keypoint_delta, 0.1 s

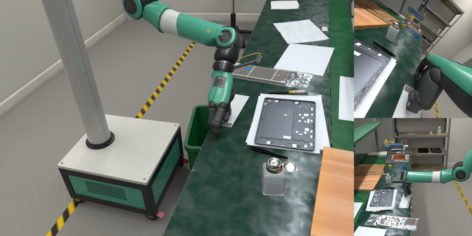R 73 627 826, -4 99 -10, -43 -11 -90, 34, tips 21 22 136, 23 96 141, 8 55 93. Camera 633, -6 57 82, 99 11 0

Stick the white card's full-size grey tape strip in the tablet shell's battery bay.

R494521500496501497492496490t505496505i500500500m500500500
